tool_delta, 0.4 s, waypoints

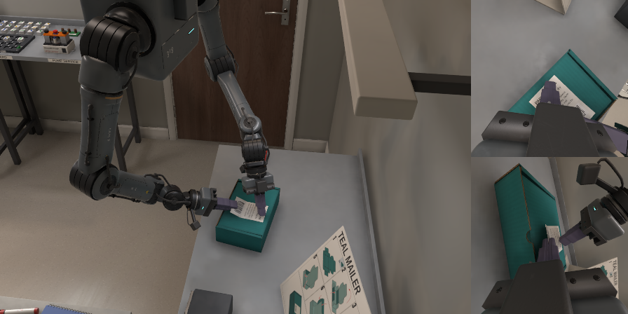R -3 1081 1039, 93 33 16, 35 -93 -11, 0. L 90 1078 1009, 14 88 -45, -96 0 -29, 0. Base. Camera 1169, 0 64 77, 100 0 0

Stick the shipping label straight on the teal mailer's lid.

R501503498500500500512 L494501508500499500501 B500500500
